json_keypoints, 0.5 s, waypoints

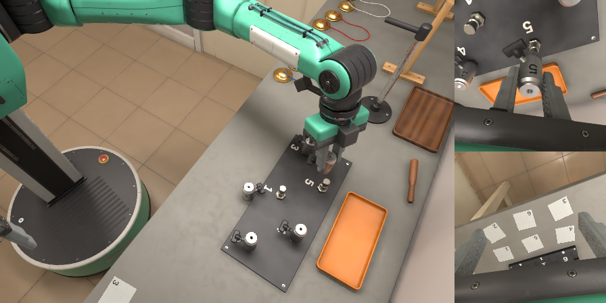R 551 -76 240, 0 0 -100, 0 100 0, 110. L 772 480 125, 23 -10 -97, 36 93 -1, 27. Camera 845 105 694, -36 36 -86, 72 70 -1
{"right": {"points": [551.4, -75.3, 359.8, 551.2, -140.6, 240.0, 551.1, -10.6, 239.7]}, "left": {"points": [744.8, 491.4, 241.6, 780.7, 501.8, 125.2, 763.9, 457.8, 125.6]}}

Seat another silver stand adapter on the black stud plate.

{"right": {"points": [551.2, -75.7, 359.7, 550.9, -140.8, 239.8, 551.0, -10.8, 239.6]}, "left": {"points": [768.7, 488.6, 242.4, 799.8, 479.1, 126.5, 788.7, 462.5, 126.6]}}
